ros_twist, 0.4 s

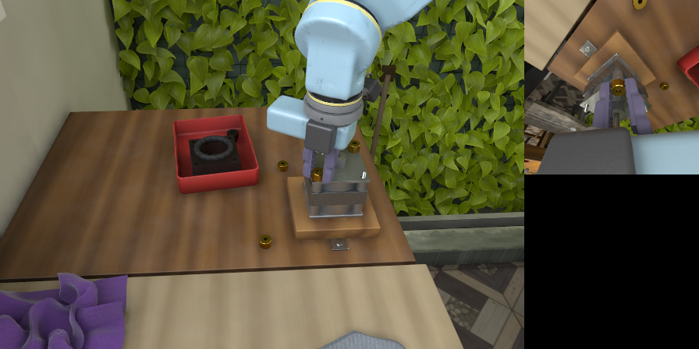R 507 -225 105, 0 1 -100, 86 -51 0, 15. Camera 618 214 463, -5 -77 -63, -100 6 1

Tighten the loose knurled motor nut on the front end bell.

twist: {linear: {x: 0.014, y: 0.008, z: 0.000}, angular: {x: 0.01, y: 0.02, z: -2.22}}
gripper: {position: 0.000}
